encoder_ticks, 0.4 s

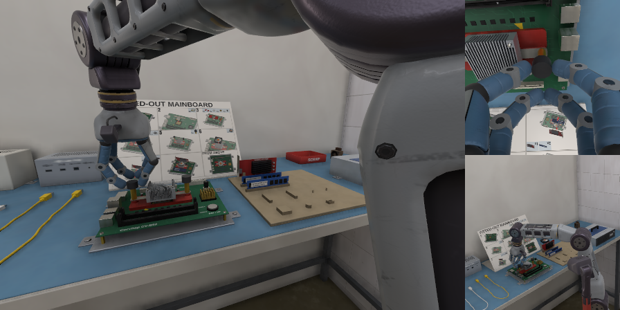R joints -32 7 83 -7 80 -56, 736 243 82, 21 -1 -98, 4 100 0, 21, tips 18 -19 147, 18 18 146, -18 8 147, -18 -6 147. Torso joints 39. Base. Head -19 12. Camera 305 160 214, 92 -32 -21, -32 -95 0
1687,2125,2993,1969,2958,1416,21,18,-19,147,18,18,146,-18,8,147,-18,-6,147,39,0,0,2048,1833,2189

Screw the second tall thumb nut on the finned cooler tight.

1664,2177,2926,1907,3094,2072,0,18,15,128,18,-27,116,-18,-35,112,-18,38,110,39,0,0,2048,1833,2190
